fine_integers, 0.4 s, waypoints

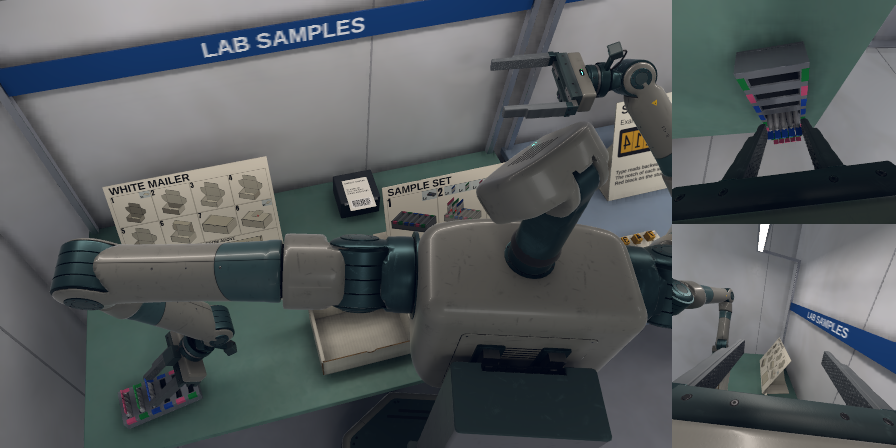R 526 -40 562, -7 100 -7, 100 7 4, 128. L 24 707 74, -32 64 -69, -89 -45 0, 56. Base. Camera -359 239 1292, 58 5 -81, 6 -100 -2
52634,-4025,56231,-11853,-13286,-11568,12800,2425,70721,7355,-21845,13453,9279,5569,0,0,0

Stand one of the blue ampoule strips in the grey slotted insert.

52646,-4016,56225,-11835,-13270,-11577,12800,2463,70658,6747,-21866,13456,9270,4977,14,1,0
